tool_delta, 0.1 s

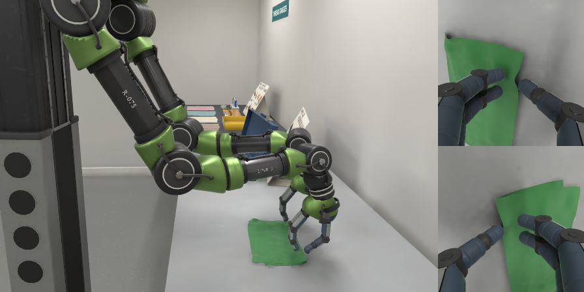R 222 494 922, -34 94 0, -94 -34 2, 16, tips 0 -17 146, 12 16 147, -12 16 147. L 225 494 1098, -34 94 1, 94 34 -1, 16, tips 0 17 145, 12 -16 147, -12 -16 146. Base. Camera 1351, 0 24 97, 100 -1 0

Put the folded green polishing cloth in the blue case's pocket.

R500500483500500500500t500500500i500500500m500501499 L500499483500500500501t500500501i500500500m500500500 B500500500
